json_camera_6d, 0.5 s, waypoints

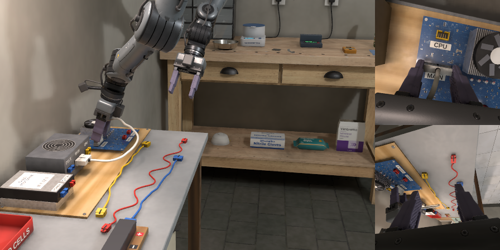R -19 -109 1600, -29 93 -22, 94 24 -23, 59. L -271 28 1515, -34 87 36, 17 -32 93, 46. Base. Camera 562, 0 -95 -33
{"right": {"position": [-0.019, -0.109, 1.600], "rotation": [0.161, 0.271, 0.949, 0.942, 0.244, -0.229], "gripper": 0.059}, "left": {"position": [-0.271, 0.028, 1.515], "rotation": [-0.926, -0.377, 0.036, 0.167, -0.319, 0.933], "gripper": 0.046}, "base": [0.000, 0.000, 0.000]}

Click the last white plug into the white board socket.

{"right": {"position": [-0.019, -0.109, 1.600], "rotation": [0.161, 0.271, 0.949, 0.942, 0.244, -0.229], "gripper": 0.059}, "left": {"position": [-0.271, 0.027, 1.514], "rotation": [-0.928, -0.371, 0.039, 0.167, -0.321, 0.932], "gripper": 0.058}, "base": [0.000, 0.000, 0.000]}
